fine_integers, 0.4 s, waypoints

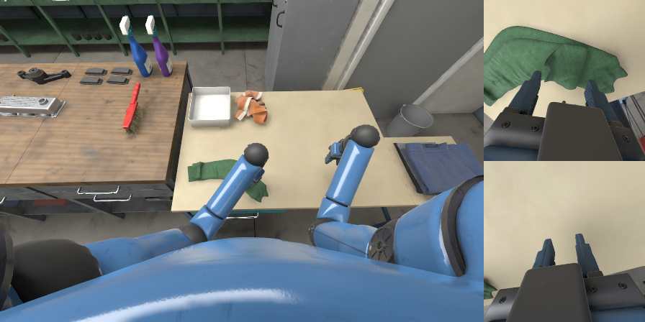R 454 -406 901, 17 -3 -99, -19 -98 0, 35. L 417 -46 866, 10 10 -99, -70 -70 -14, 70. Base. Camera 95 -4 1596, 48 -3 -88, -6 -100 0
45413,-40563,90127,31007,-3043,2698,3506,41667,-4559,86613,-27773,11567,-863,7014,0,0,0

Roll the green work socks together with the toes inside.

45429,-40559,90121,31007,-3043,2697,3507,40293,-5580,86418,-27897,11619,-698,6014,6,0,2
